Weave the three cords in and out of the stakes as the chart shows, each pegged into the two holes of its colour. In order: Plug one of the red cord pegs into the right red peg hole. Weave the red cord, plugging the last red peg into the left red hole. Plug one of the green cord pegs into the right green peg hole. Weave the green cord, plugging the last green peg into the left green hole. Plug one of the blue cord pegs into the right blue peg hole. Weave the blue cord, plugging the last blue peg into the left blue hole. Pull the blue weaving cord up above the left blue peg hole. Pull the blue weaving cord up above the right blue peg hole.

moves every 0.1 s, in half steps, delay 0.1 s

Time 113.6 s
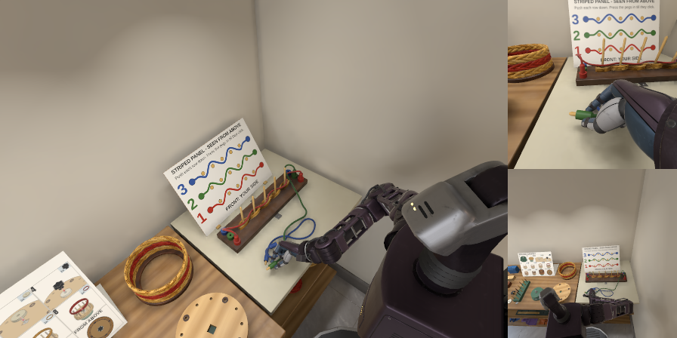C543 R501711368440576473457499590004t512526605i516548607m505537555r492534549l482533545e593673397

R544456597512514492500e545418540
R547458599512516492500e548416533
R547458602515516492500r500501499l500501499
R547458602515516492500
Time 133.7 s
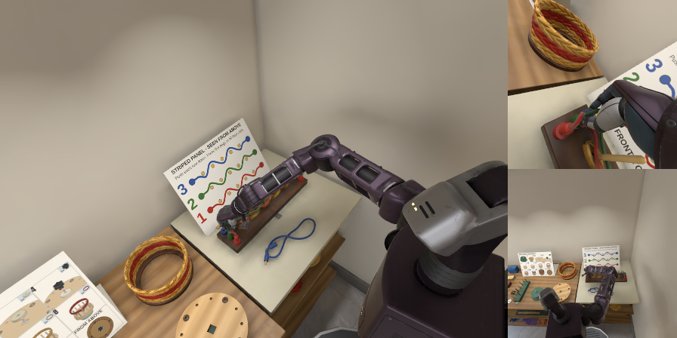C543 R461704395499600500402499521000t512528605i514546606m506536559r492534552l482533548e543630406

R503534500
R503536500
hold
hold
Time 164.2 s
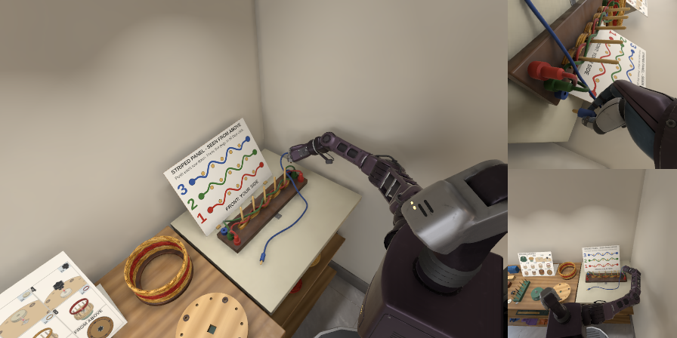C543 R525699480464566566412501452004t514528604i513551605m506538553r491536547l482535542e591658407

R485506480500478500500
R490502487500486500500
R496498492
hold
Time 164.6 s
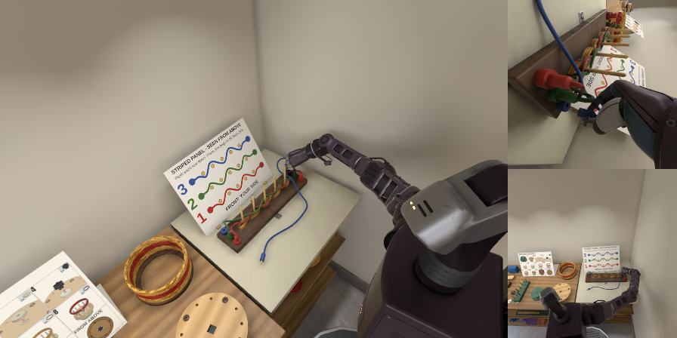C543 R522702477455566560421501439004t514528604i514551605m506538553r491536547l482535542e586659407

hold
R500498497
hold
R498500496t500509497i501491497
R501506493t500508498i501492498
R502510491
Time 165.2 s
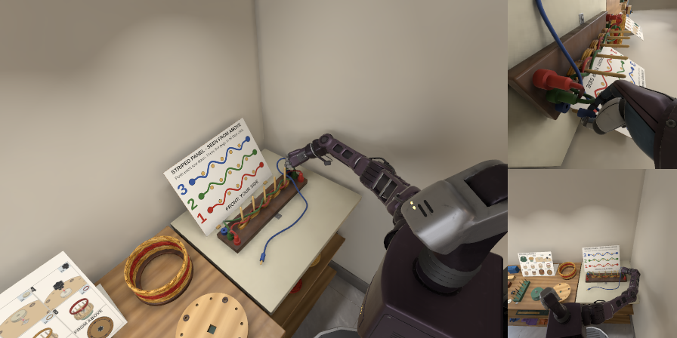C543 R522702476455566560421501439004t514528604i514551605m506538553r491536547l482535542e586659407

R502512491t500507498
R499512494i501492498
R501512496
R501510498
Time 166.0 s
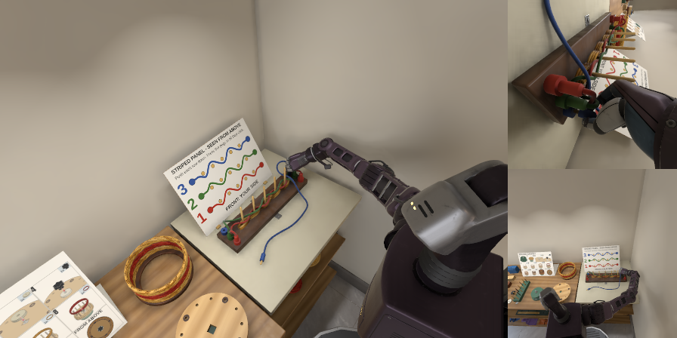C543 R522706475454566560421501439005t512528604i513552605m506538553r491536547l482535543e585661406

Rt502511497i502488496
Rt502513496i502486496
Rt502518494i503482493
R501504496t503523490i504477489
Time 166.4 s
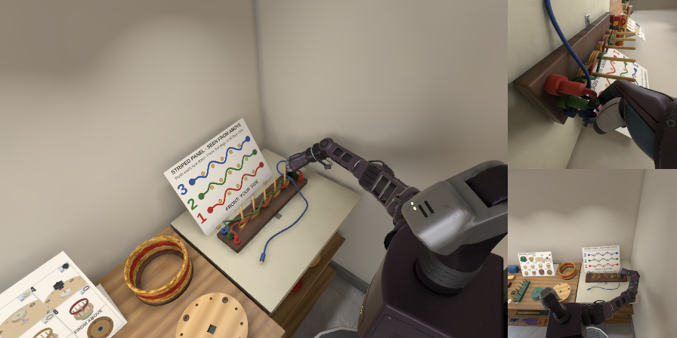C543 R522707476455566560421501439004t512528604i513552605m506538553r491536547l481535543e585661406

Rt504524490i505475489
R503506497
hold
R501508498t504524489i505475488l500500499
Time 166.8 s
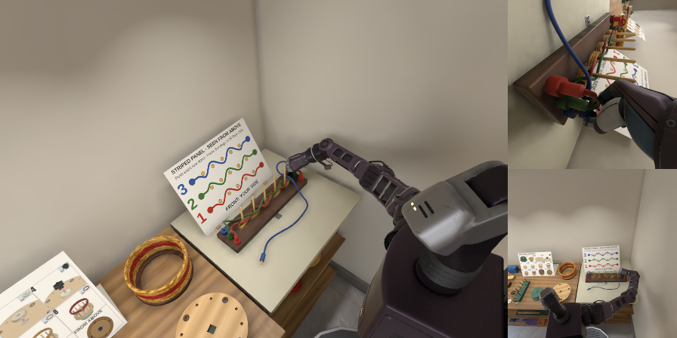C543 R523707475454566560421501439003t512529604i513551605m506538553r491536547l481535543e585661406

R500510500
R500512500
R503514500
hold
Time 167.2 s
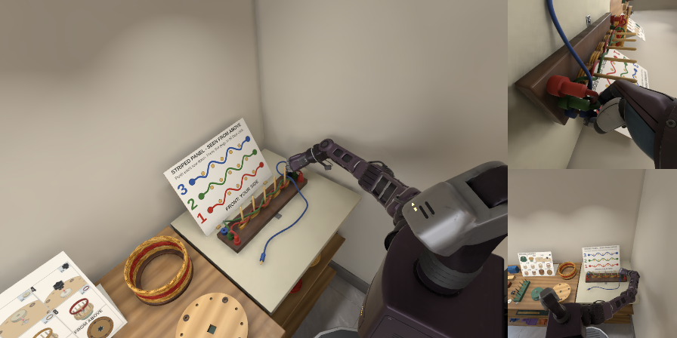C543 R523708475454566560421501439003t511530604i513552605m506538553r491536547l481535542e584661406

hold
hold
R500508500
hold
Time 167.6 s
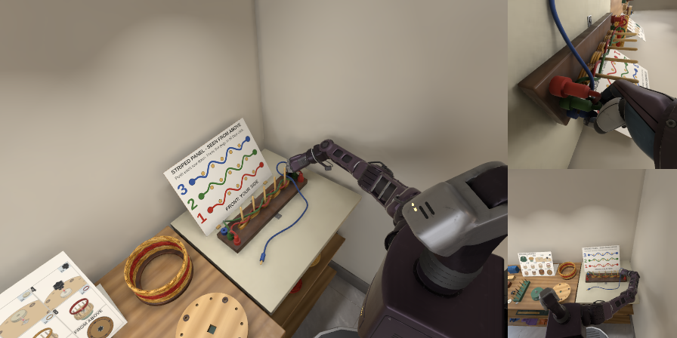C543 R523708475454566560421501439003t511530603i513552605m506538553r491536547l481535542e584662406

R500504500t504516494i504480492m500500502r500500501l501500501
R500498500t502503499i501493498m500498505r500499503l501499503
R500492500498502499500t502494501i499502500m500499507r501497506l501498505
R500486500494506498500t501493501i495503499r501498507
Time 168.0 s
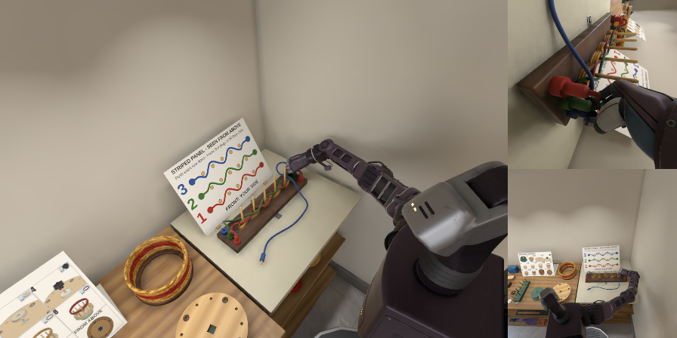C543 R523708475454566560421501439003t511530604i518552606m506537554r491536548l482535543e584662406

R497476497486516498500t501494501i497504500m499500505
R494470495477528496500i498503499l500500501
R494474498463544495500t500499500i499501500l500500501
R492482501448558493500m500500501r500500501l500500501
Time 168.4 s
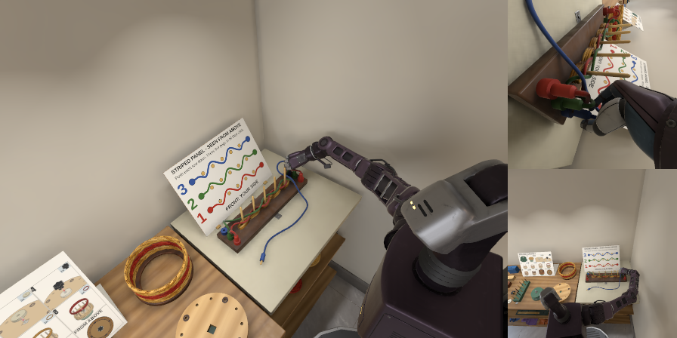C543 R523705475462572558415497447011t512523605i512556605m505536561r492534555l482533547e588660407

R492488504440568494500i500499500l500500502
R493492505435570493500
R495496506435572493500
R495498506438570493500
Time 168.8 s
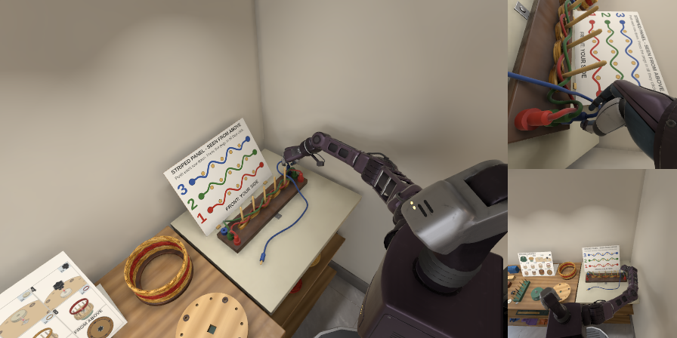C543 R522703476486592537401489490011t513523605i512556605m505536562r492534555l482533549e586655409

R496500505448560493500
R499500502461546496500
R498500499478524498500
hold
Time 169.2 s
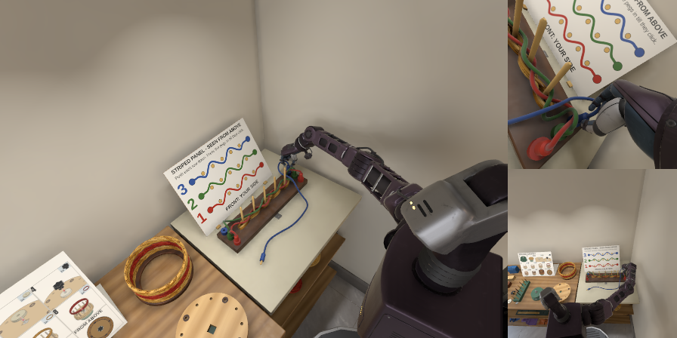C543 R522703476499600504406498533011t513523605i512556605m505536562r492534556l482533550e575651411

hold
hold
R503496497t500505500i500496500
R504496498
Rt500505500i500496500
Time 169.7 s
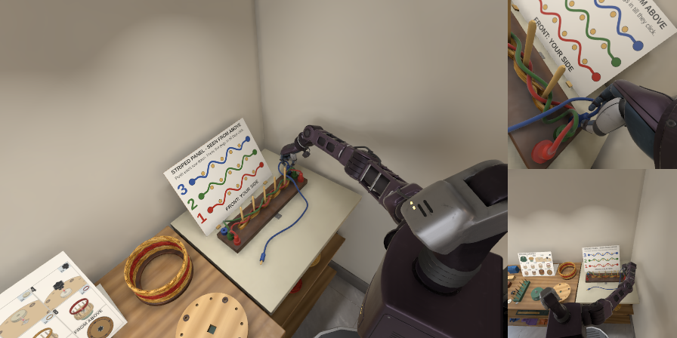C543 R522703476500600500407500536010t513524605i513555605m505536562r492534556l482533550e574650411

Rt500505500i501495500
R500500497t500505500
R500504497t500505500i501495500
R499508494t500505499i500495499
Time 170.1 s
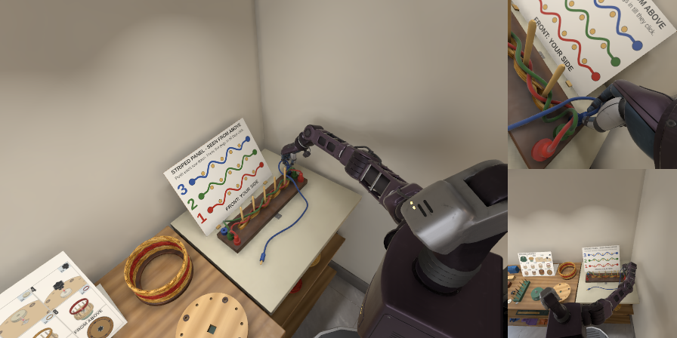C543 R522703476500600500407500536001t513530605i513550606m505536562r492534556l482533550e574650411

R499514494500502500500t501509497i501491497m500500499r500500499l501500499
R501518496t501510497i501490497m500500498r500500498
R503524497l500500498
R503528497m500500498r500500498
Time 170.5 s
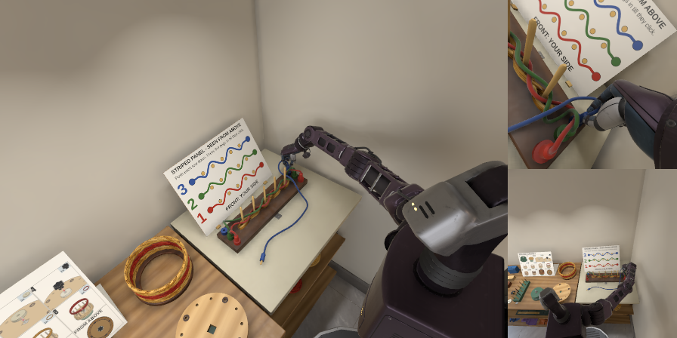C543 R522704476499600501407499537000t512531605i513549606m505536561r492534555l482533549e573651411

R503530497
R500530497
hold
hold
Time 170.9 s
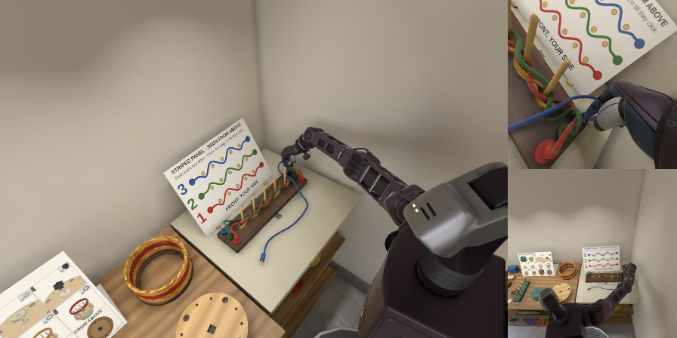C543 R522705476499600501407499537000t512531605i513549606m505537560r492534553l482533548e572651411

hold
R501518498t501508497i501492497
R501512498t501500499i501499499m500500501r499500501l501500501
R501500498t501492500i500506500m500500502r500500502
R500486497t500490500i499509500r500500502l500499502
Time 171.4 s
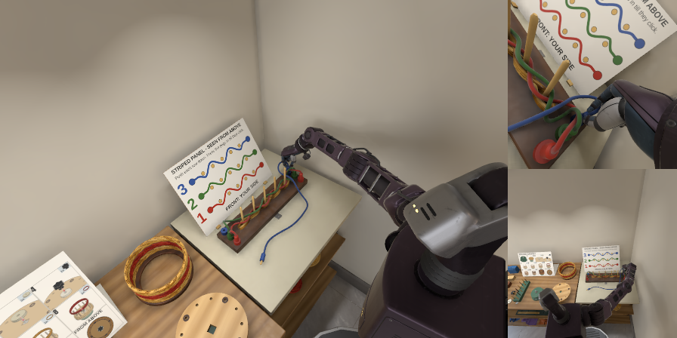C543 R522705476499600501407499537000t512530604i513550605m505537560r492534553l482533548e572651411

R500468497t500490500i499510500m500500502r500500502l500500502
R499450494t500495500i499506500e526478509
R501434490i500502500
R497424485497500500500
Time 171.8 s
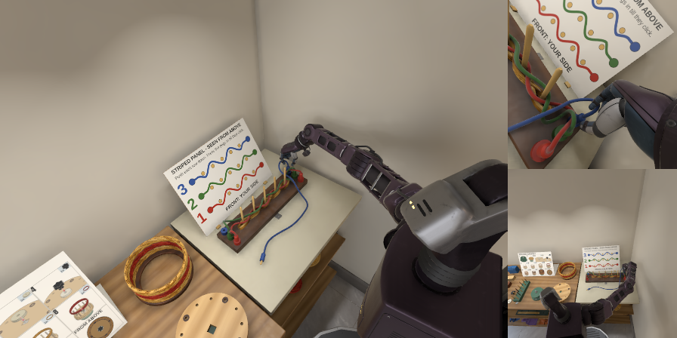C543 R522700476500600500407500537015t512520604i513559605m505537562r492534555l482533550e576649411

R491424464492498504500i500499500
R480432439485498506500
R472446409478498508500
R466454391474496509500
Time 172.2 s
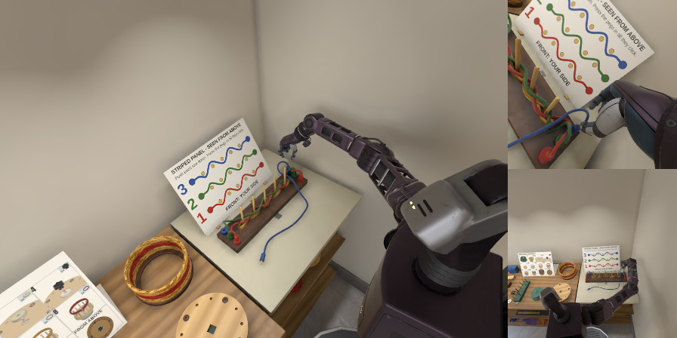C543 R520686470498600496407500536016t513520605i513559606m505537562r492534556l482533550e584645413

R462462380473496511500
R459466377470496511500
R461478379470496511500
R463494383471496510500
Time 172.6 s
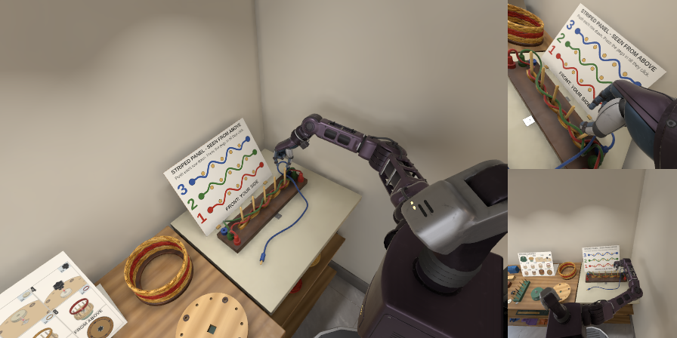C543 R513678447492597478406500535015t513520605i513559606m505537562r492534556l482533550e592644412

R463524388473498511500
R464552394474498509500e509528489
R464574397474496509500e503536487
R466582401475496508500e496546483
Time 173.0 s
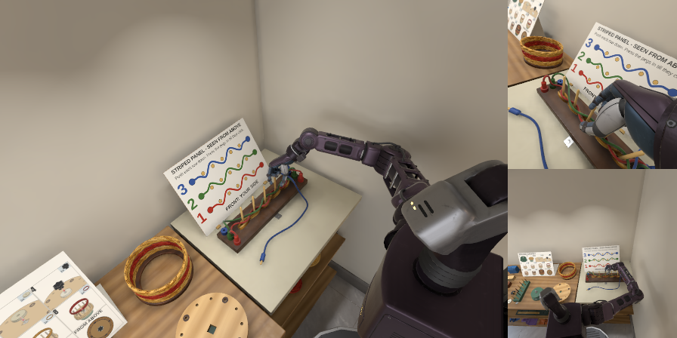C543 R506682425487591461406501533015t513520605i513559606m505537562r492534556l482533550e595648410

R467586402477498509500
R470586402477498509500
R472582406478498508500
R473576414481498507500
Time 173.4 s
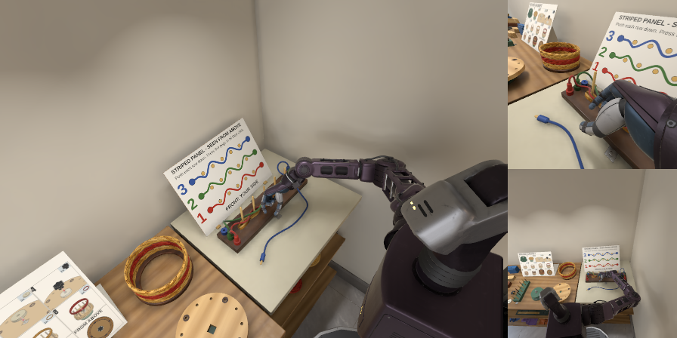C543 R499698405483582446405500531015t513520605i513559606m505537562r492534556l482533550e594658407

R477560434485498506500
R484540453491500505500
R494518476496500502500
R499506492
